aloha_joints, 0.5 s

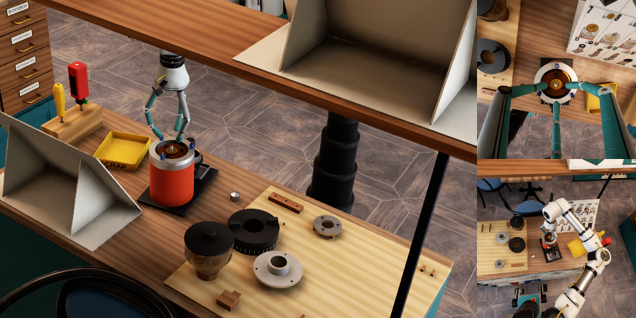R joints 79 52 -66 91 -97 105 -36, 541 -257 1052, 0 0 -100, -29 -96 0, 46, tips 0 -29 200, 25 15 200, -26 15 200. Torso joints 407. Base. Camera 1653 625 1991, -70 -42 -58, -55 83 6
[1.387, 0.904, -1.152, 1.595, -1.701, 1.834, -0.633, 0.26, 0.000, -0.029, 0.200, 0.025, 0.015, 0.200, -0.026, 0.015, 0.200, 0.407, 0.000, 0.000, 0.000]

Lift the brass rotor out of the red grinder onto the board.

[1.365, 0.908, -1.159, 1.599, -1.713, 1.810, -0.634, 0.21, 0.000, -0.026, 0.175, 0.020, 0.011, 0.174, -0.020, 0.011, 0.174, 0.407, 0.000, 0.000, 0.000]
